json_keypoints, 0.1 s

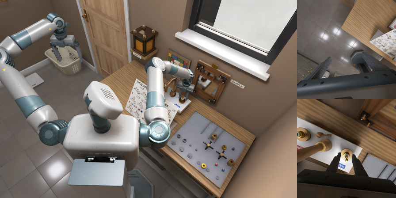R 636 -481 115, 0 0 -100, -41 -91 1, 45. L 606 322 514, 0 0 -100, 0 -100 0, 128. Base. Camera -328 -185 1279, 63 -1 -78, 2 -100 2
{"right": {"points": [636.5, -480.3, 234.7, 649.7, -451.0, 114.5, 622.6, -510.7, 114.9]}, "left": {"points": [605.9, 322.6, 634.0, 605.6, 248.5, 514.1, 605.5, 396.5, 513.9]}, "base": [0.0, 0.0, 0.000]}

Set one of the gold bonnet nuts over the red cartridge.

{"right": {"points": [636.0, -481.0, 253.8, 649.2, -451.7, 133.7, 622.2, -511.4, 134.0]}, "left": {"points": [605.4, 322.7, 634.2, 605.3, 248.7, 514.2, 605.2, 396.7, 514.2]}, "base": [-0.1, 0.1, 0.000]}
